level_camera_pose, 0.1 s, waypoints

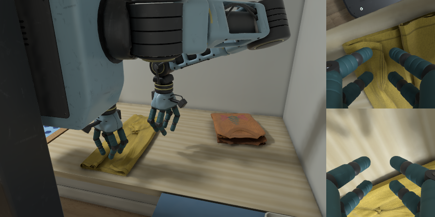R -2 370 728, 0 100 1, -70 0 -71, 23, tips 18 -20 131, 19 19 131, -19 20 131, -19 -20 131. L -170 401 640, 0 100 1, -80 0 60, 20, tips 19 18 131, 19 -18 132, -19 -18 131, -19 18 131. Base. Camera 465, -1 38 93, 100 2 0
R499592432500600501430500429023t500500500i500500500m500500500r500500500 L457600410500600501420500560020t500500500i500500500m500500500r500500500 B500500500

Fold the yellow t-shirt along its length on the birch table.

R494593423500600501439500421024t500499500 L450599411500600501443500582024t500501500i500497500m500497500r500501500
